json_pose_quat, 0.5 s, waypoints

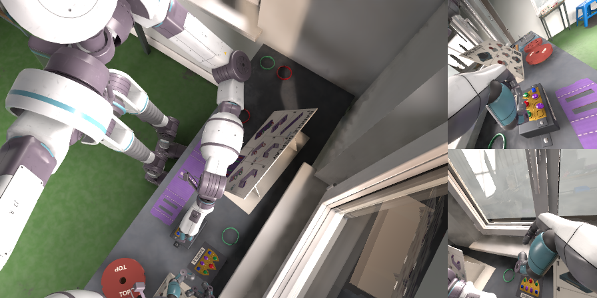R 462 -497 306, 19 68 -71, 97 -26 0, 12, tips 24 35 133, 26 81 135, 9 54 93. L 366 -358 73, -1 -20 -98, 16 97 -20, 7, tips 24 -39 133, 26 -78 135, 9 -55 93. Camera 513 -391 1420, -9 26 -96, 96 29 -1
{"right": {"position": [0.462, -0.497, 0.306], "rotation": [0.232, -0.733, -0.562, -0.304], "gripper": 0.012, "thumb": [0.024, 0.035, 0.133], "index": [0.026, 0.081, 0.135], "middle": [0.009, 0.054, 0.093]}, "left": {"position": [0.366, -0.358, 0.073], "rotation": [0.002, 0.080, 0.992, -0.101], "gripper": 0.007, "thumb": [0.024, -0.039, 0.133], "index": [0.026, -0.078, 0.135], "middle": [0.009, -0.055, 0.093]}}

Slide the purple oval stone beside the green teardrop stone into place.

{"right": {"position": [0.461, -0.497, 0.306], "thumb": [0.024, 0.036, 0.133], "index": [0.026, 0.081, 0.136]}, "left": {"position": [0.339, -0.335, 0.062], "rotation": [-0.013, 0.100, 0.988, -0.119]}}
